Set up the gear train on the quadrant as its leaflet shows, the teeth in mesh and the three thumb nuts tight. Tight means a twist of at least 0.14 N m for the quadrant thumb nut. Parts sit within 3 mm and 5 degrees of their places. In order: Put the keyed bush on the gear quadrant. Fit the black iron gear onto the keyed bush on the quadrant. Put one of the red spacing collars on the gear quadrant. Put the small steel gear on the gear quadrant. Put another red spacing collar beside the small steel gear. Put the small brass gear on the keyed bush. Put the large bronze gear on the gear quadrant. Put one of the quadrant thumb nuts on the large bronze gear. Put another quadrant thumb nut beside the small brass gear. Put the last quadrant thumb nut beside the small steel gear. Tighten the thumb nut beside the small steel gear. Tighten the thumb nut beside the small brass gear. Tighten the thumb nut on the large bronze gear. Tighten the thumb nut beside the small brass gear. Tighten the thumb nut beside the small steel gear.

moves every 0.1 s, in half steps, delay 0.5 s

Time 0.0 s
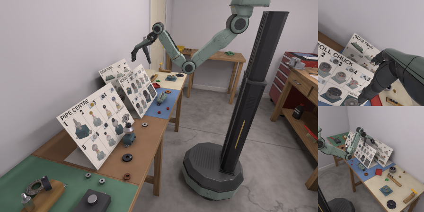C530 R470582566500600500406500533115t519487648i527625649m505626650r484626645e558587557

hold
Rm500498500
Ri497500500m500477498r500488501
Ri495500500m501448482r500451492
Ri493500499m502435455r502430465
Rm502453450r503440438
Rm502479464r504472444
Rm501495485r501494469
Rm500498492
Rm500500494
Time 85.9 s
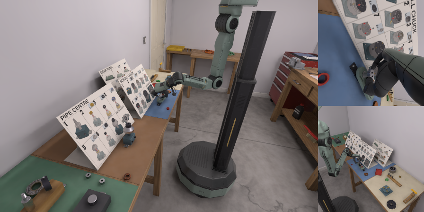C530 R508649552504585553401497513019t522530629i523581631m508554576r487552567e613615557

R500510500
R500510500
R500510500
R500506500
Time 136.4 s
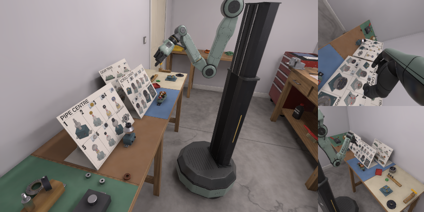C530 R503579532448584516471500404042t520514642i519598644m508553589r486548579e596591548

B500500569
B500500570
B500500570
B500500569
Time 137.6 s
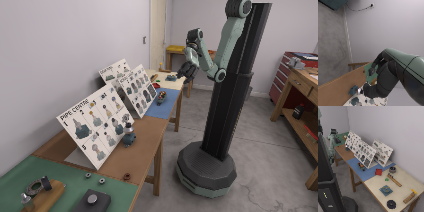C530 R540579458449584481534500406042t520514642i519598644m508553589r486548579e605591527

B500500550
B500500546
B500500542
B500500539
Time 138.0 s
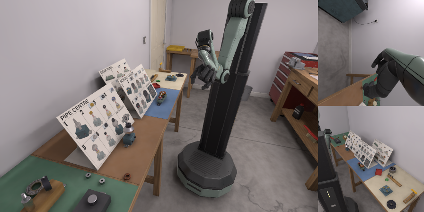C530 R556579445452584473548500413042t520514642i519598644m508553589r486548579e608591523

B500500535
B500500530
B500500526
B500500522
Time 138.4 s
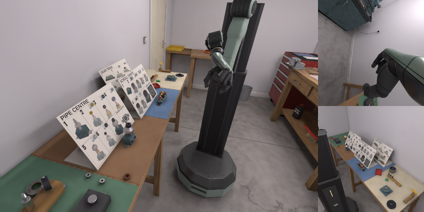C530 R575579434457584466562500422042t520514642i519598644m508553589r486548579e614591519

B500500518
R497500500 B500500513
B500500509
hold
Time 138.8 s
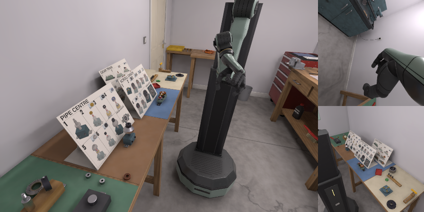C530 R586579429461584462570500428042t520514642i519598644m508553589r486548579e617591517

B502500501
B507500500
B514500500
B521500500
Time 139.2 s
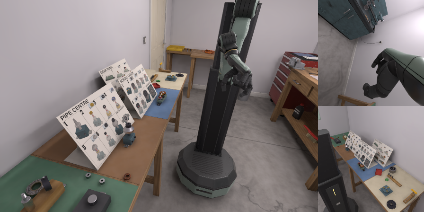C530 R591579427463584460573500431042t520514642i519598644m508553589r486548579e618591517

B527500499
B532500499
B538500500
B543500500
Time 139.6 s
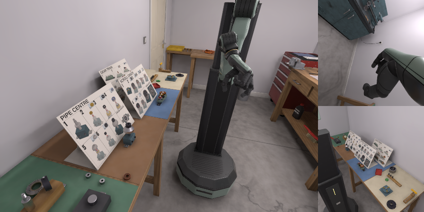C530 R591579424463584460573499432042t520514642i519598644m508553589r486548579e618591514

B548500500
B552500500
B555500500
B558500500
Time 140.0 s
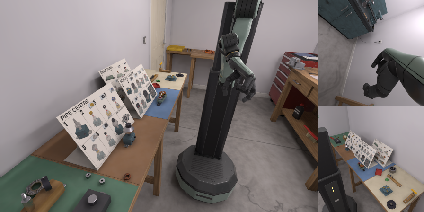C530 R587579410463584460573500432042t520514642i519598644m508553589r486548579e614591500

B560500500
B562500500
R500500500 B563500500
B563500500
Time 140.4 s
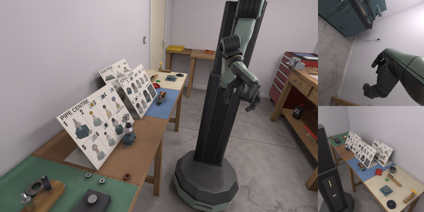C530 R582579391463584460573500432042t520514642i519598644m508553589r486548579e610591484

B563500500
B562500500
B560500500
B557500500
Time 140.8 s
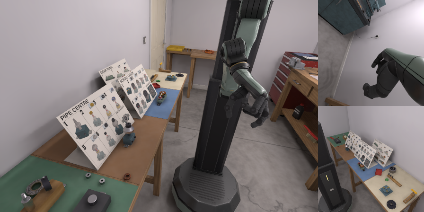C530 R574579362463584460573500432042t520514642i519598644m508553589r486548579e601591451

B554500500
B550500500
B546500500
B541500500
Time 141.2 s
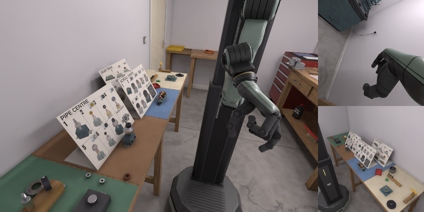C530 R567579335463584460573500432042t520514642i519598644m508553589r486548579e594591425

B536500500
B531500500
B524500500
B518500500
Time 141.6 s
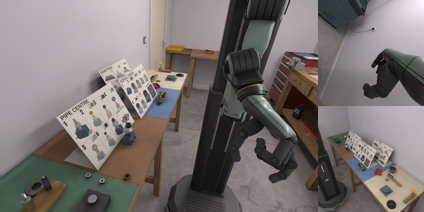C530 R561579313463584460573500432042t520514642i519598644m508553589r486548579e588591403

B512500500
hold
B502500499
B502500495
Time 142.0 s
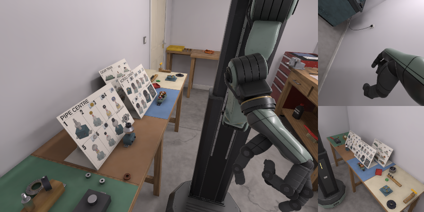C530 R557579299463584460573500432042t520514642i519598644m508553589r486548579e584591389

B505500490
B507500485
B509500480
B511500476
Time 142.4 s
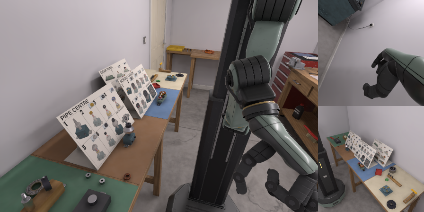C530 R556579296463584460573500431042t520514642i519598644m508553589r486548579e583591386

R499500502 B514500472
B516500467
R498500499 B518500463
B520500460
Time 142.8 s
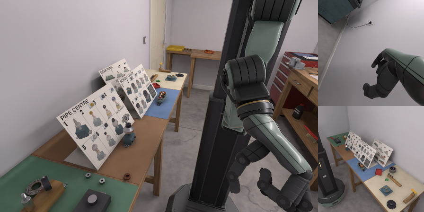C530 R550579295461584462570500428042t520514642i519598644m508553589r486548579e581591384

B521500456
B523499451
R499500502 B525499448
B526499447
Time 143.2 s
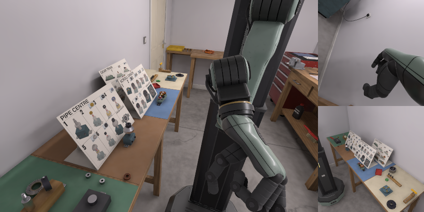C530 R536579294457584466563500422042t520514642i519598644m508553589r486548579e576591379

B528499443
B529499440
B530498437
B531498435
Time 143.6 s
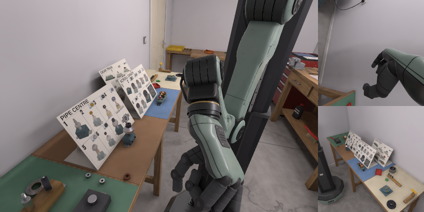C530 R518579295453584471552500415042t520514642i519598644m508553589r486548579e569591375

B532498435
R499500502 B533498433
B534498431
R499500502500502500500 B534498430
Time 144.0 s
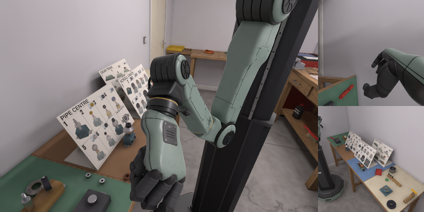C530 R489579300449584481534500406042t520514642i519598644m508553589r486548579e554591368

B534498430
B534498430
B535497429
B534497429
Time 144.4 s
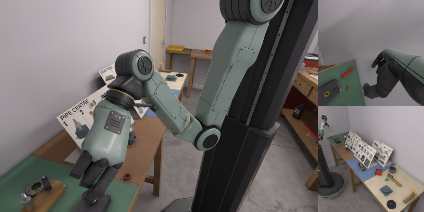C530 R462579311446584492514500401042t520514642i519598644m508553589r486548579e539591364

R500500500 B534498432
B534498434
B533498433
B532498435
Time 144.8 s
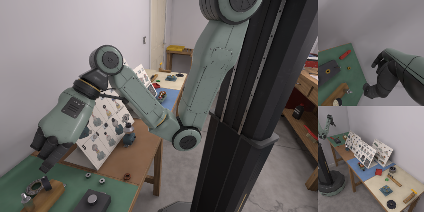C530 R436579329446584505491500400042t520514642i519598644m508553589r486548579e523591364

B531498437
B530498438
B529498441
B528498444
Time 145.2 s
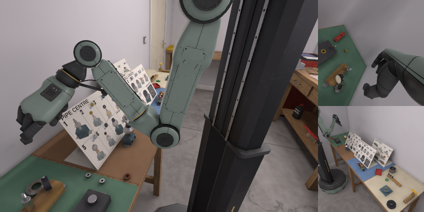C530 R415579351448584516471500404042t520514642i519598644m508553589r486548579e507591367

B527498448
B525498451
B523498454
B522498457
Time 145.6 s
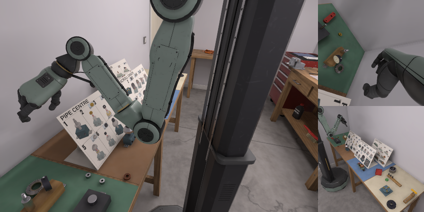C530 R400579375452584526453500412042t520514642i519598644m508553589r486548579e494591373

R501498498 B520499461
B518499465
B516499468
B514499472
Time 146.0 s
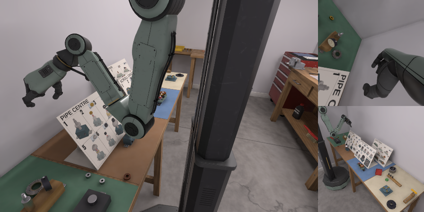C530 R392579394456584532441500420042t520514642i519598644m508553589r486548579e486591378

B512499476
R501500498 B510499480
B507499484
R500500497500498500500 B505499488
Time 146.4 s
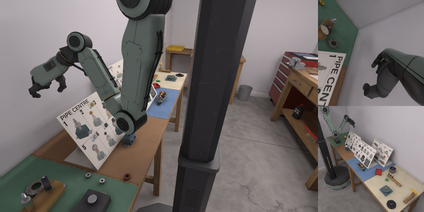C530 R388579411460584537431500427042t520514642i519598644m508553589r486548579e479591384

B503499493
B502499497
B506499499
B511499499
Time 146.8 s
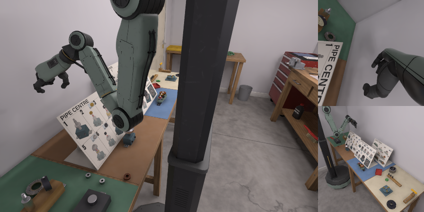C530 R386579421463584540426500433042t520514642i519598644m508553589r486548579e474591388

B510499502
hold
hold
hold
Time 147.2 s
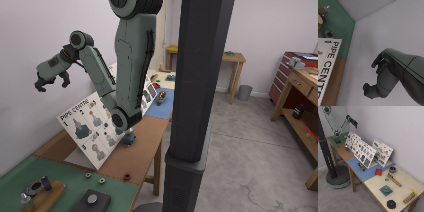C530 R385579423463584540426500433042t520514642i519598644m508553589r486548579e472591389

R507496498
hold
hold
hold
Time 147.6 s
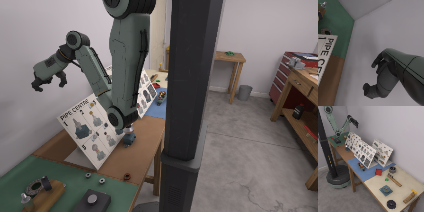C530 R381579424463584540426500433042t520514642i519598644m508553589r486548579e470591390

hold
hold
hold
R495508506500498497500t501504494i501497494 B500500500
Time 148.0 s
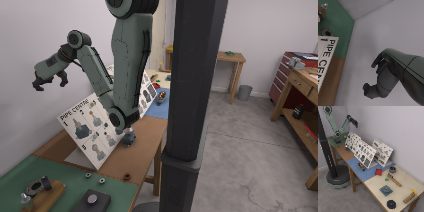C530 R382579424463584540426500433042t520514642i519598644m508553589r486548579e470591390

R491520514498496496500t502507488i502493488
R488538524495492491500t502510487i502491488
R485554534493486487500t502510492i502491493
R482566545493482484500t500501501i500499500
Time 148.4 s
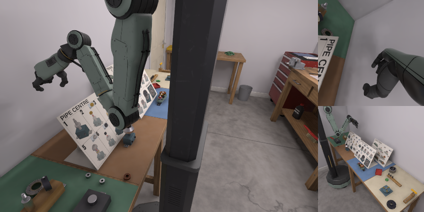C530 R382579424463584540426500433042t520514642i519598644m508553589r486548579e470591390

R482574550491480482500t501505498i501494498m500500498r500500498
R485578553488478483500t500497499i501497499m500500501r500500501
R487578554490478484500t500501498m500500501r500500501
R491576552491478485500t500501500
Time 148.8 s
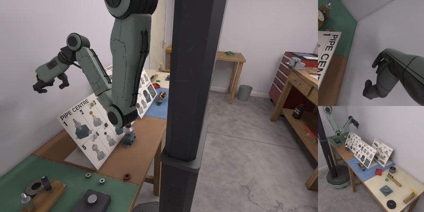C530 R380587429466587535431502428026t522525629i522588631m508553589r486548579e467591393

R495572550490478487500t500503499i500497499m500500499
R499570548492478488500t500501500i499500500m499500500
R502568548494476488500t500501500m499500500
R506566546494476488500t501505499i501496499m500500499r500500498
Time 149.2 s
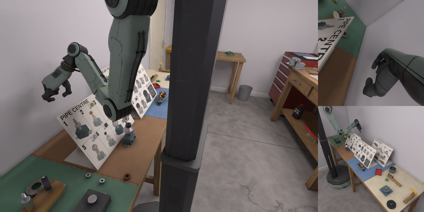C530 R377605440474594523444504417024t522525629i523583630m508552589r486548579e460588402

R511562543496476489500t500502500i500500501m501500500r501500500
R518560541498476490500r500500501
R524558537498474490500m500500501r500500501
R530558532498470490500
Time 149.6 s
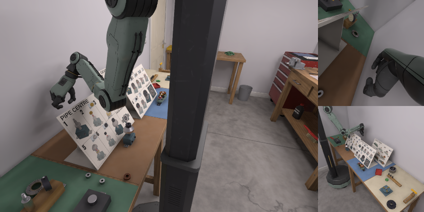C530 R376621451480597512461503408021t522528628i523583630m507552589r486548580e453582413

R538558526498466490500t500499500
R546558519499464492500
R546552509498464493500
R543544501498466493500
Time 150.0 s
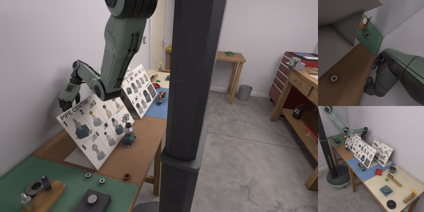C530 R380635460486599505480502402018t522530628i523582631m508552589r487548580e446575423

R535534498498470493500
R527524496499476494500
R515516497500484497500
R508510496500492497500
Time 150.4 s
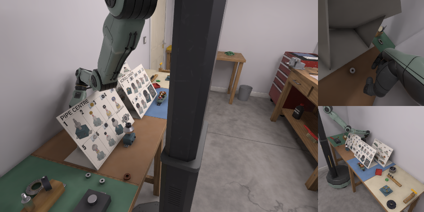C530 R389647464491600500504500400019t522530628i523583631m508552590r487548580e442569430

R503502500501496498500
hold
R500500500
hold
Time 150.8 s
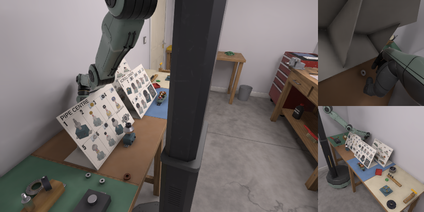C530 R396654463495600496526497403019t522530628i523583631m508552590r487548580e438565434

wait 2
R501502498
R504506498501498498500
R507508498505494497500
R506508499505494497500
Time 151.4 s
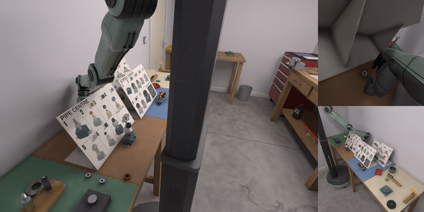C530 R397655463496600496528498404019t522530628i523583631m508552590r487548580e437564434

R506510499503496497500
R506510499503496497500
R506510499505494497500
R504510498505494497500
R504510498504496498500
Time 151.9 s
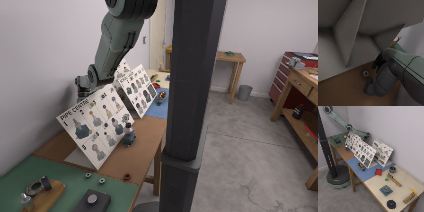C530 R398656463497600499531499405019t522530628i523583631m508552590r487548580e437565432

R504510498504496498500
R504510498
R503510500503496497500
R502510501503496497500
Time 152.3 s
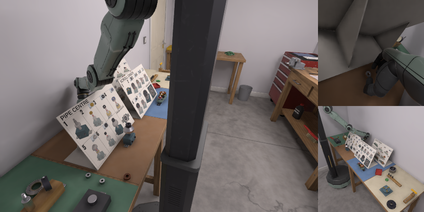C530 R399659463499600501534501406019t522530628i523583631m508552590r487548580e437565432

R500510500503496500500
R498510499503498500500
R500508497
hold
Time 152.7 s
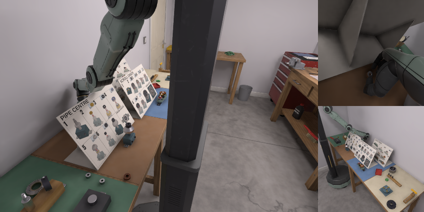C530 R400661463501600503536503407019t522530628i523583631m508552590r487548580e436566431

hold
hold
Rt500502500i500497499
Rt500505500i501495500
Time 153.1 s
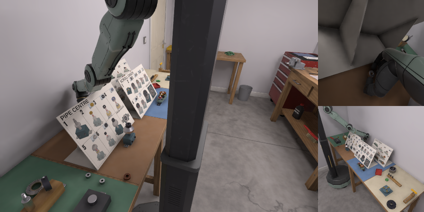C530 R400663462502600505539504408019t522530628i523583631m508552590r487548580e435564432

Ri501495500
Ri501495500
Rt500502500i500495500
Ri500495500
Rt500502500i500495500
Rt500499500i500499500
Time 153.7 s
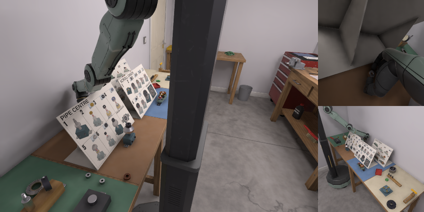C530 R400663463502600505539504408016t522531628i523580630m508552590r487548580e435564432

Rt500501499i500498498m500500499r500500499
Rt501505498i501495497m500500496r500500496
Rt501507498i501494497
Rt501506498m500500496r500500496
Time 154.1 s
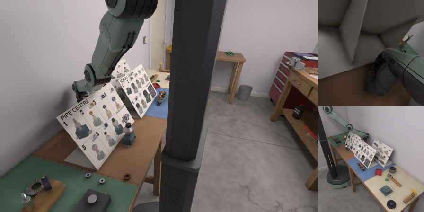C530 R400663463502600505539504408009t522535629i524574631m508552590r487548580e435564432

Rt500507498i501493497m500500496r500500497
R500500500m500500496r500500497
Ri501492497m500500496r500500497
R499500502m500500496r500501497
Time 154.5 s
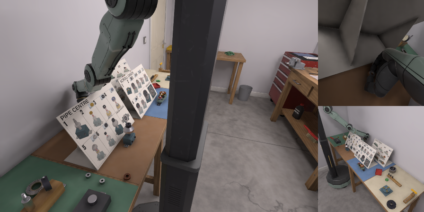C530 R400663463502600505539504408008t522536628i524573630m508553587r487549577e435564431

R496494502
R495488503499504502500m500500497r500501497
R490482502497512503500m500501497r500501497
R485476506497520503500
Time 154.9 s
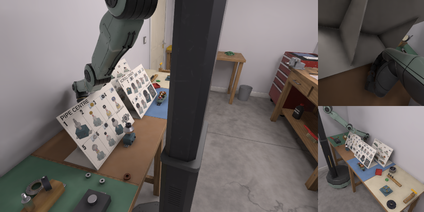C530 R400663463502600505539504408007t522537628i524573630m508553582r487549573e435564432

R479468506497528503500
R472458506499534504500m500501499r500502499
R466450503501538506500
R462444502501540506500
